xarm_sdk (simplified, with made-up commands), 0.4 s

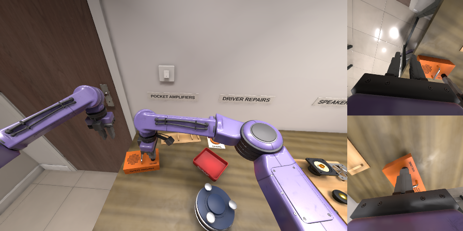R 447 103 878, 0 0 -100, -99 10 0, 0. L 515 316 931, 0 0 -100, 16 -99 0, 26. Base. Camera 137 1 1346, 79 1 -61, 2 -100 0
right.set_servo_cartesian([447.3, 102.7, 877.7, -179.9, 0.1, -95.8])
right.set_gripper_position(0)
left.set_servo_cartesian([515.3, 315.9, 931.1, -180.0, -0.2, 9.1])
left.set_gripper_position(237)
base.move(0.0, 0.0, 0.0)

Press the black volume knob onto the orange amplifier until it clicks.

right.set_servo_cartesian([447.5, 100.3, 932.6, -179.9, 0.2, -95.8])
right.set_gripper_position(4)
left.set_servo_cartesian([515.2, 315.9, 930.6, -180.0, -0.2, 9.1])
